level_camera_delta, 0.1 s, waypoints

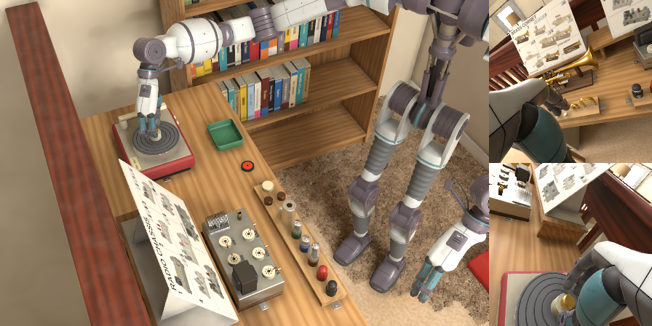R -306 1261 1270, 0 100 1, -21 1 -98, 34, tips 22 30 153, 34 84 154, 9 85 154. L 463 1192 680, 0 100 0, 68 0 73, 119, tips 21 14 152, 30 -130 154, 6 -130 154. Base. Camera 1404, 0 75 66, 100 0 0

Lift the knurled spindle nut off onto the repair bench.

R500502500499586502499t500501500i500500500m500501499 L499501499500500500500i500500500m500500500 B500500500
